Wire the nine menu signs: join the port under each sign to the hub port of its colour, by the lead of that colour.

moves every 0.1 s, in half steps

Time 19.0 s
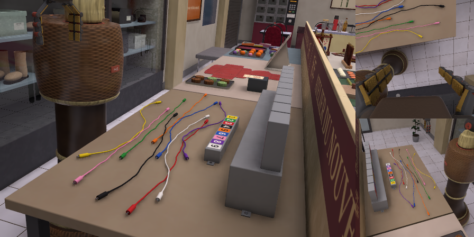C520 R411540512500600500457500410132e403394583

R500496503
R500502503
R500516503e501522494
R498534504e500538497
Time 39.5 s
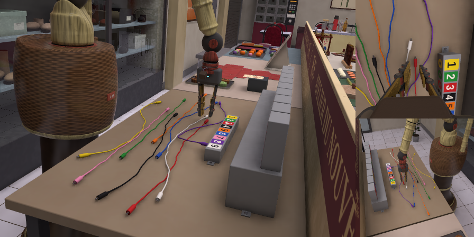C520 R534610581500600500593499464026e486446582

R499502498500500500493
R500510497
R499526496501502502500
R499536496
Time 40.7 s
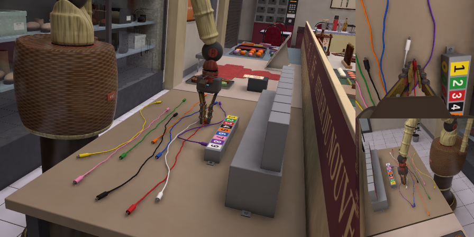C520 R535618580500600500593500463010e490453581

R499494498500502500500
R498486497500504500500
R496466495500508500500
R497446492500516500500
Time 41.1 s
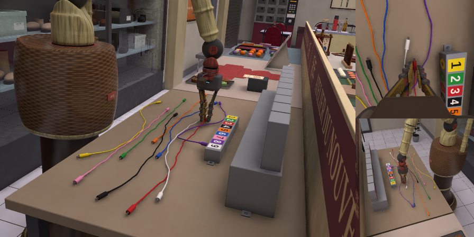C520 R535614579500600500591500459010e488451581

R498430487500530500500
R495428479500544500500
R496448474501558502500
R495474472501566502500
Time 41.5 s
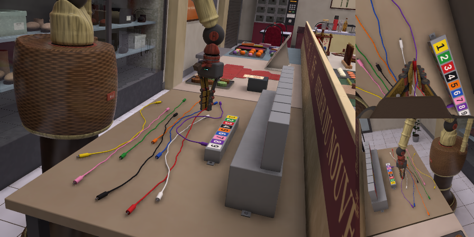C520 R534602575500600500571500430010e482441579

R499492471501568502500
R499496471500566500500
R496496471500566500500
R493496470500566500500
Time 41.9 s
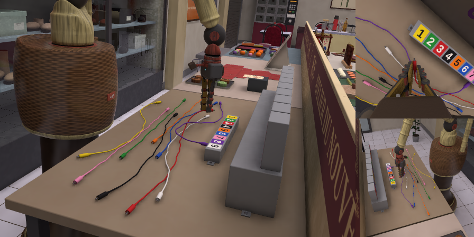C520 R534602569500600501529501404010e482441575

R495496472500568500500
R496500471500566500500
R501512470500562500500
R506528474500556500500
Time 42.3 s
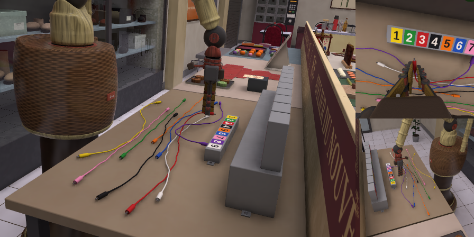C520 R534604563500600501482501402010e482442571

R508542480500538500500
R511546487499518498500
R505534494499506498500
R502516499
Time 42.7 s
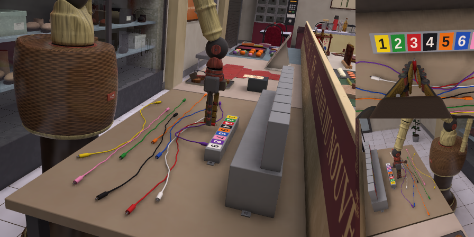C520 R537612561500600500469500405010e487450569

hold
R497498500500500500500
hold
hold
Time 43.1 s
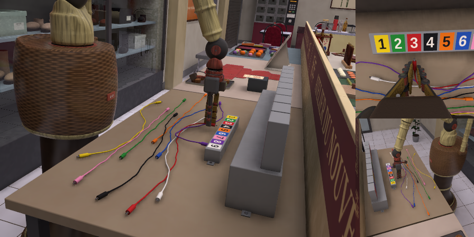C520 R537613561500600500469500405010e487450569

R505498496
R510498493
R513496493
R513496493
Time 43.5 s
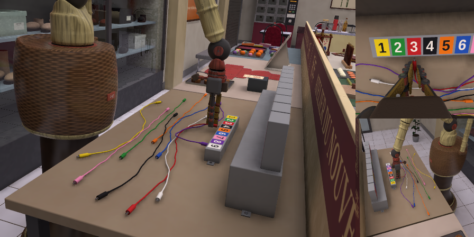C520 R539613560500600500469500405010e488451569

R511496495
R511496495
R513496493
R515496494
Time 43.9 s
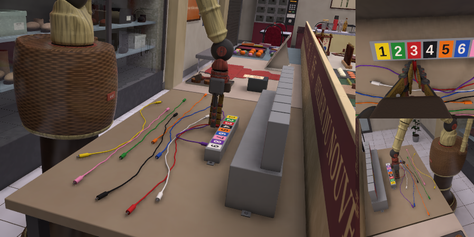C520 R541613559499600500469500405010e489453568

R521492492
R527492490
R533490488
R538490488
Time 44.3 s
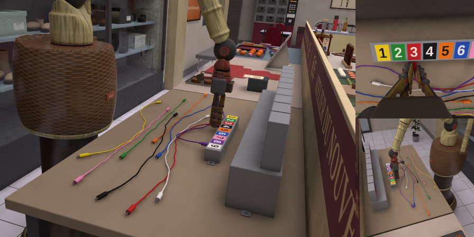C520 R542613559497600501469500405010e490454568

hold
R530490491
R518492494
R506496498
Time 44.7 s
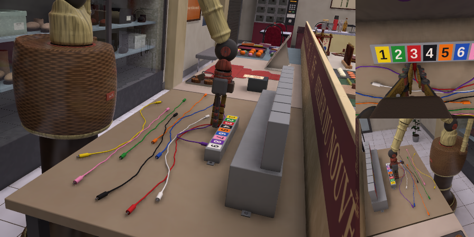C520 R543613559497600501469500405010e490455567

R498496501
R491496501
R491496501
hold
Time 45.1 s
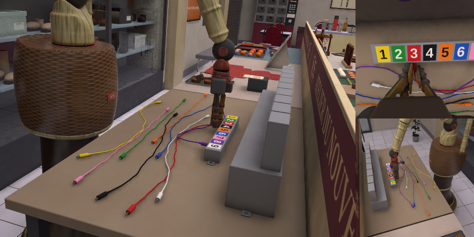C520 R543613559500600500469500405010e489453568

hold
R491496501500502500516
hold
hold
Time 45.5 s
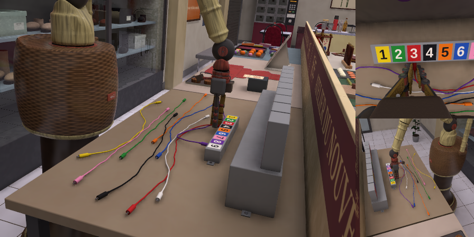C520 R543613559500600500469500405010e489453568

hold
R491496501
hold
hold
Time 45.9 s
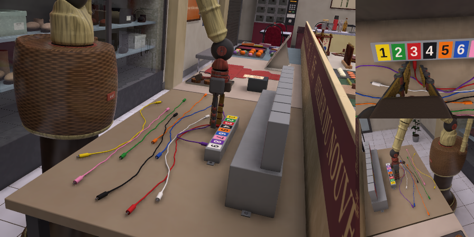C520 R541613559500600500469500405026e489452568

hold
R499496498
R497490500
R493478500
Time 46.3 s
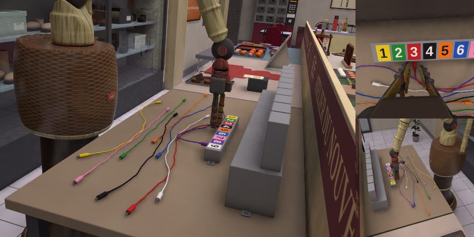C520 R542612559500600500469500405026e489452568

R488460501
R484446509500494500500
R484438519500484500500
R485450533500470500500
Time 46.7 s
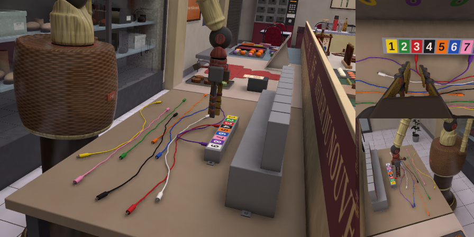C520 R539601562500600500476500403026e484444570

R488474545501454502500
R490492554501444502500
R492498560500438500500
R490496561500436500500
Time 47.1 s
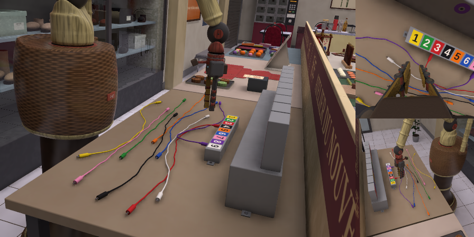C520 R537600574500600500518500402026e482441577

R488494563500436500500
R490494561502436499500
R489496560502436499500
R491504556500442500500
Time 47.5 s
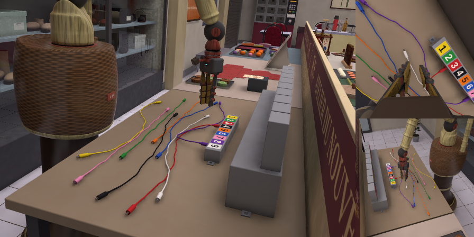C520 R536600587500600500561500421026e481440585

R492516550500448500500
R494530539501460502500
R495540521503476500500
R497538507502490499500
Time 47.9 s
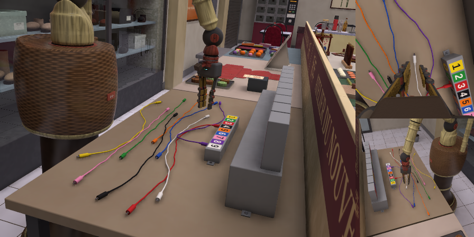C520 R535607594499600500579500438026e484444590

R497522500
R497506500
hold
hold
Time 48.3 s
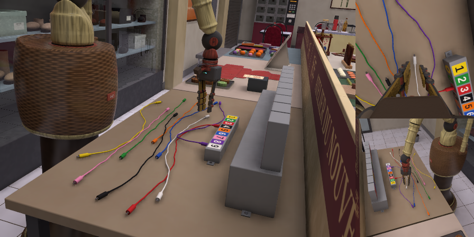C520 R535609595500600500579500438026e485447591

hold
R500504500500500500493
R502512503
R502526506500498500500
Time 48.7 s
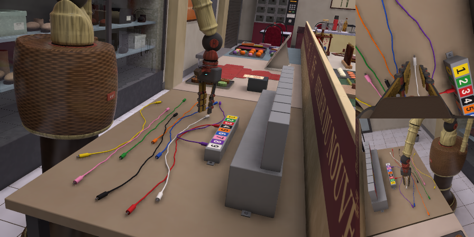C520 R536611595500600500579500439024e486448591

R503536508
R501532504
R500518500
R499504498
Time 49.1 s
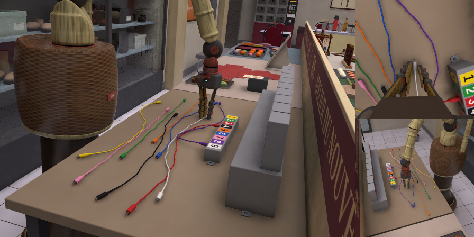C520 R536618596500600500579500439019e489454592

hold
hold
R497496500500500500481
R497498500
hold
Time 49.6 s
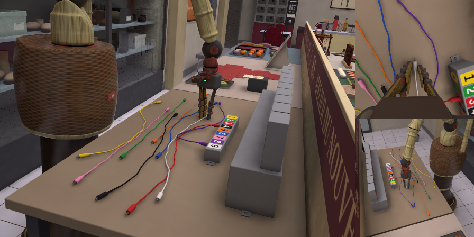C520 R536618596500600500579500439019e489454592

hold
hold
hold
hold
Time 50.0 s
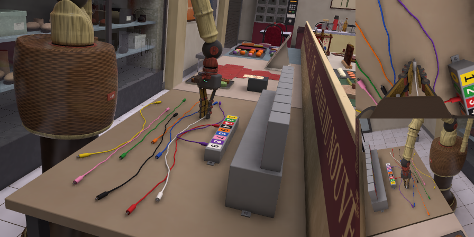C520 R536618596500600500579500439011e489454592

R499498498
hold
hold
R496494495
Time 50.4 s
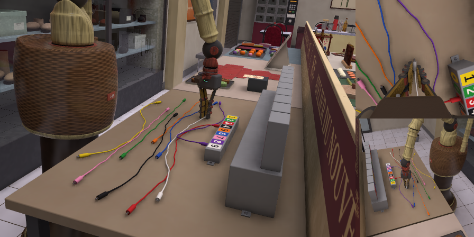C520 R536618596500600500579500439010e490454592

R496488491500502500500
R494470482500506500500
R491452470500512500500
R487432448502520499500
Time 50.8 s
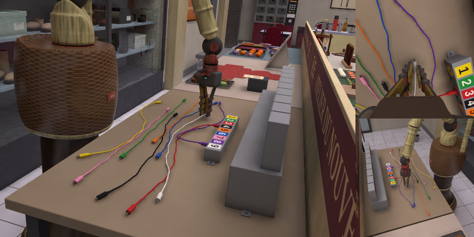C520 R535613593500600500576500436010e487450589

R479426426500528500500
R476442402500538500500
R473470384498546501500
R470490373500548503500
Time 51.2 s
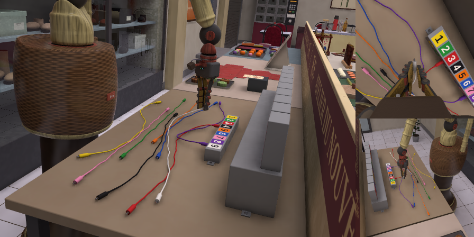C520 R531602573501600501557500418010e480440577

R471498371500550503500
R470498369498552501500
R469498367497552500500
R467498369497552500500
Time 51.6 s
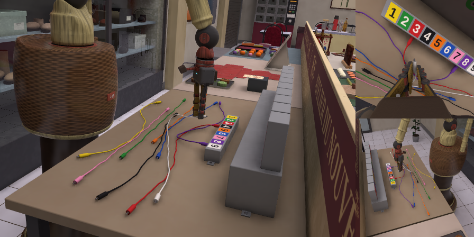C520 R525602546500600501523501403010e477439560

R468498370498552501500
R471498371498550501500
R472502375498548501500
R478516390497542500500
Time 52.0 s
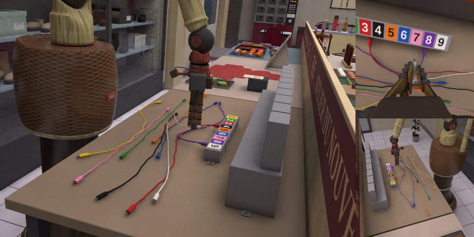C520 R519602519500600502486502401010e472442543

R487530411497534500500
R498544442498522501500
R505548469498510501500
R506536491497504500500
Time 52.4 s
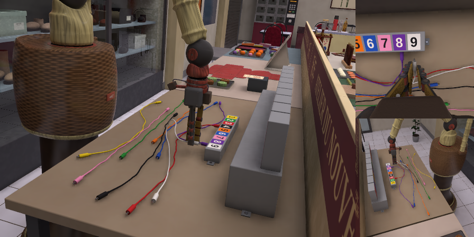C520 R518611505500600501469501405010e473450534

R504516499
R501502502
hold
hold
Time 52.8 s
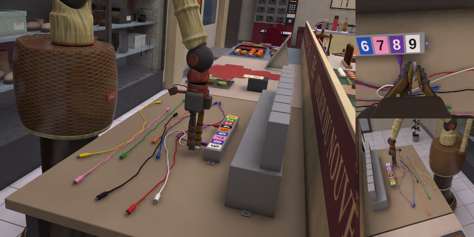C520 R518613505500600500469500405010e474452533

hold
hold
hold
R498496504
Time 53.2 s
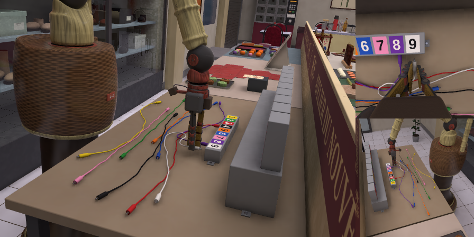C520 R519613504500600500469500405010e474452533

hold
R498496504
hold
hold
hold
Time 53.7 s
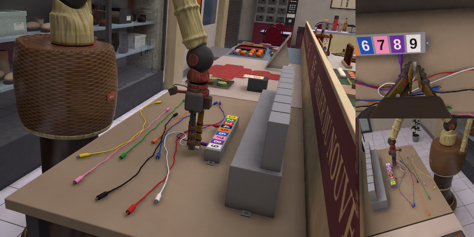C520 R518613505500600500469500405010e474452534

R504496499
R510496497
R513496498
R513496498
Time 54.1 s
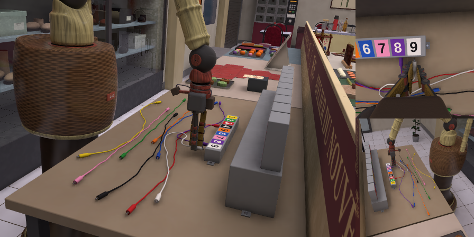C520 R521613504500600500469500405010e475453534

R512496496
R512496496
R512496496
R516494496
